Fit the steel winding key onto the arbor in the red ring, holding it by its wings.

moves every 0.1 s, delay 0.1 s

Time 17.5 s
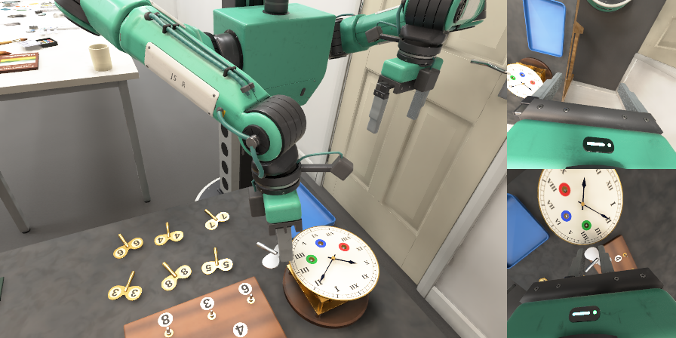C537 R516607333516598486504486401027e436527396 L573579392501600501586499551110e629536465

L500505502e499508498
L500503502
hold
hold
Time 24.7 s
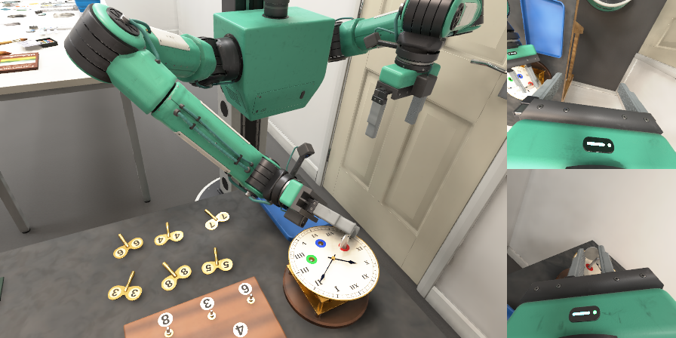C537 R548605343573498431452426452027e440542387 L573581392501600501586499551110e629538465

R500502501
R500503501
R500503501500501501500
hold
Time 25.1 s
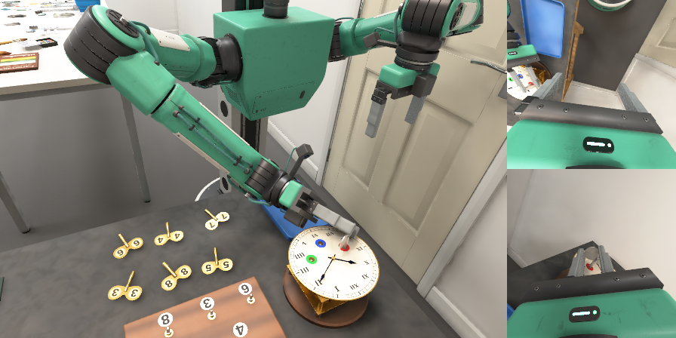C537 R548605343573497432453426452027e440543387 L573581392501600501586499551110e629538465

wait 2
R500501501
R501500501501500500510
R501499502501500500505
R501500502
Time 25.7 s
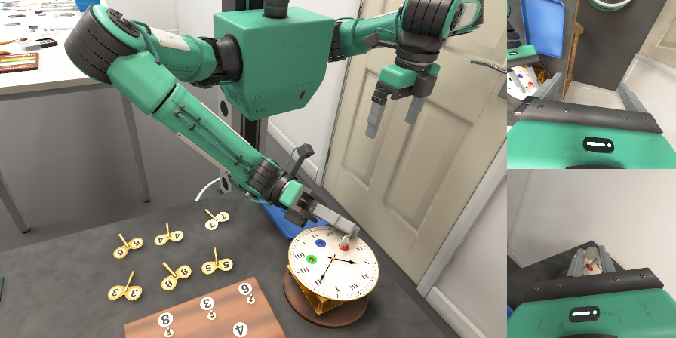C537 R548604343573498432452426452032e439543387 L572581392501600501586499551110e629538465

hold
R500500502500500500504
R497499506e501498501
R493499512
